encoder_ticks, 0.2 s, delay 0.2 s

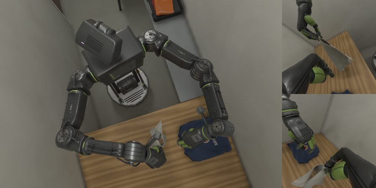R joints 119 29 -89 81 96 -73 49, 557 -50 473, -5 24 -97, 98 21 0, 0, tips 16 38 125, 22 50 126, 7 46 124, -13 47 122, -28 49 109. L joints 105 23 -77 52 119 -90 -50, 574 106 417, 0 1 -100, -8 100 1, 0, tips 11 -65 112, 20 -40 122, 4 -90 125, -12 -91 122, -27 -91 108. Torso joints 444. Base. Camera 362 -39 1218, -11 7 -99, 51 86 0
3400,2373,1041,2971,3140,1220,2610,0,16,38,125,22,50,126,7,46,124,-13,47,122,-28,49,109,3240,2315,1167,2639,3400,1025,1482,0,11,-65,112,20,-40,122,4,-90,125,-12,-91,122,-27,-91,108,444,0,0,2048

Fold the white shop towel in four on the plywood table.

3402,2373,1041,2975,3139,1218,2615,0,20,76,106,19,29,115,5,38,120,-13,47,122,-28,49,109,3241,2321,1168,2649,3400,1027,1486,0,20,-75,106,19,-29,116,4,-90,125,-12,-92,122,-27,-92,108,444,38,-19,1975
